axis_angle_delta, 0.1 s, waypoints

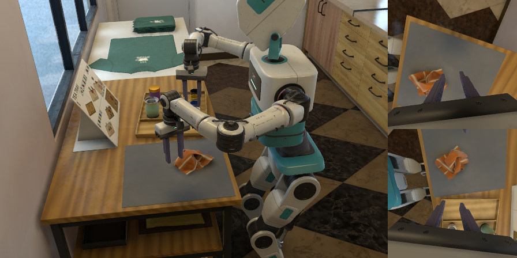R 392 -112 1029, 0 0 -100, 97 -25 0, 46. L 493 160 935, 1 0 -100, 89 46 1, 46. Base. Camera 504 1440 1872, -6 -84 -53, -100 9 -3

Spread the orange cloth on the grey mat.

right position: 0.0 0.0 0.1; rotation: 0.22 -0.18 0.96 0.4
left position: -4.2 -3.3 -5.2; rotation: -0.05 0.00 1.00 5.9
base: 0.0 0.0 0.0
